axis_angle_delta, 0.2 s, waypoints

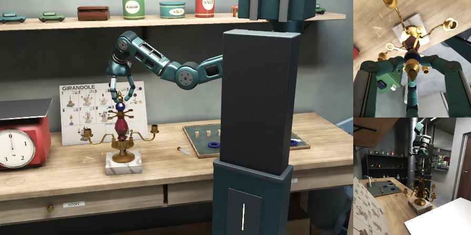R -60 600 310, -5 -1 -100, -28 -96 3, 36, tips 0 -26 152, 22 13 152, -23 13 152. Base. Camera -1200 -399 761, 79 51 -34, 53 -85 -1

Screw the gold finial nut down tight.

position: 0.0 0.1 -0.2; rotation: -0.42 0.21 0.88 15.3; gripper: 3.6; thumb: 0.0 0.1 0.0; index: 0.1 0.0 0.0; middle: -0.1 0.0 0.0
base: 0.0 0.0 0.0
